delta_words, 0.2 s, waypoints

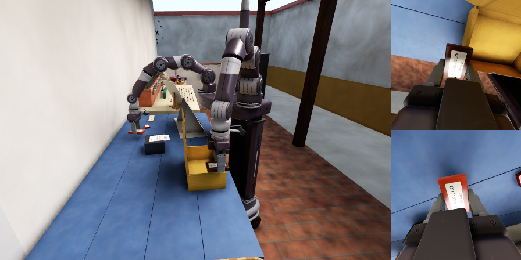R -403 508 1210, -1 100 0, 12 0 99, 56. L 88 426 658, 0 100 1, -11 -1 99, 53. Base. Camera 1344, -1 39 92, 100 1 0

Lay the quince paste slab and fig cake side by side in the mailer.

R right 35 up 29 near 14 tipaway 0 close 4 L right 0 close 4 B500500500
